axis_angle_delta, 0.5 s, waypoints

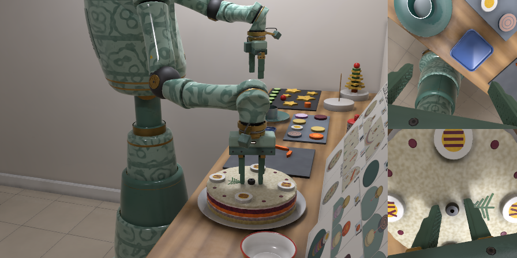R 237 -591 922, 0 0 -100, -97 23 0, 34. L 412 -11 1072, 0 0 -100, 0 -100 0, 110. Base. Camera -25 -1534 1391, 12 94 -32, 99 -14 -3

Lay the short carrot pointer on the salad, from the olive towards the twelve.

right position: 0.2 0.4 1.2; gripper: 3.4
left position: 0.0 0.0 0.0
base: 0.0 0.0 0.0
